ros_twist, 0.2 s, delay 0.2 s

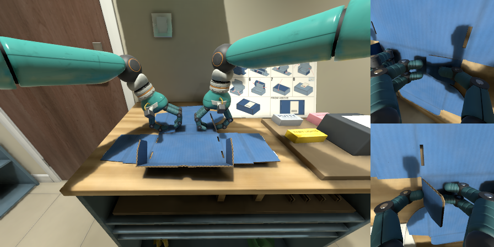R 584 -100 17, 2 4 -100, 1 100 4, 33, tips 0 -24 130, 12 29 133, -12 24 130. L 588 51 18, 7 -46 -89, 5 89 -46, 27, tips 0 20 128, 12 -24 131, -12 -24 131. Base. Head 0 31. Camera 197 0 276, 85 0 -52, 0 -100 0

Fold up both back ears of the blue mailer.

right_twist: {linear: {x: -0.010, y: 0.000, z: 0.019}, angular: {x: 0.03, y: 0.12, z: 0.00}}
right_gripper: {position: 0.029}
right_thumb: {thumb_x: 0.000, thumb_y: -0.025, thumb_z: 0.015}
right_index: {index_x: 0.000, index_y: -0.029, index_z: -0.017}
right_middle: {middle_x: 0.000, middle_y: 0.000, middle_z: 0.000}
left_twist: {linear: {x: 0.003, y: 0.053, z: 0.090}, angular: {x: -0.04, y: -0.02, z: -0.03}}
left_gripper: {position: 0.034}
left_thumb: {thumb_x: 0.000, thumb_y: 0.008, thumb_z: 0.002}
left_index: {index_x: 0.000, index_y: 0.000, index_z: 0.000}
left_middle: {middle_x: 0.000, middle_y: 0.000, middle_z: 0.000}
cmd_vel: {linear: {x: 0.000, y: 0.000}, angular: {z: 0.00}}
head: {pan: 0.00, tilt: 0.00}
